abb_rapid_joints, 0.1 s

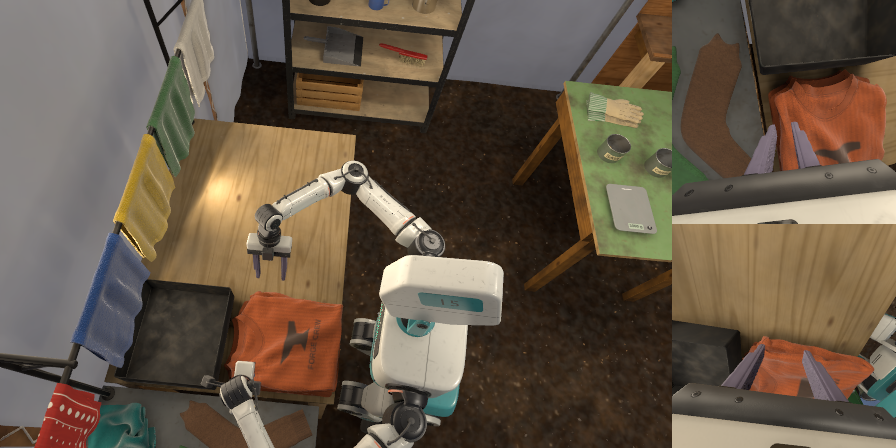R joints 96 37 -85 87 107 -86 -46, 502 -117 934, -4 30 -95, -99 -13 0, 70. L joints 97 53 -89 101 -79 85 57, 477 212 911, 6 -21 -98, 13 -97 22, 28. Torso joints 281. Base. Camera 267 355 2304, 4 -45 -89, -98 -20 6
T_ROB_R: MoveAbsJ [96.2,36.9,-85.5,87.1,107.3,-86.3,-46.2], vmax, fine, tool0;
T_ROB_R: g_MoveTo 69.7;
T_ROB_L: MoveAbsJ [97.2,53.1,-89.0,101.4,-78.8,84.5,56.7], vmax, fine, tool0;
T_ROB_L: g_MoveTo 28.3;
Set_torso [280.7];
Set_base [0.0,0.0,0.0];

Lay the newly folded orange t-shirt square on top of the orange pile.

T_ROB_L: MoveAbsJ [98.6,51.4,-89.4,101.2,-79.6,86.8,58.3], vmax, fine, tool0;
Set_base [0.0,0.1,0.0];
